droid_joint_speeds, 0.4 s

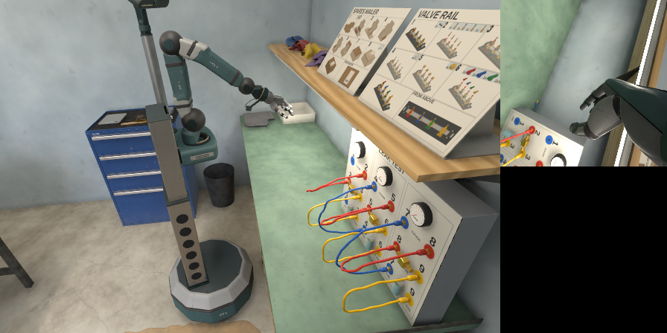R joints 19 -12 141 -9 -70, 479 -176 448, 37 -73 -58, 87 49 -6, 19, tips 15 23 124, 15 70 125, 6 43 74. Torso joints 780. Base. Camera -93 -1258 909, 27 81 -52, 93 -35 -6

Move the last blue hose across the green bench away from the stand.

[0.00, 0.00, 0.00, 0.00, 0.00, 0.80, 0.000, 0.000, 0.000, 0.000, 0.000, 0.000, 0.000, 0.000, 0.000, 0.000, 0.062, -0.005, -0.403]
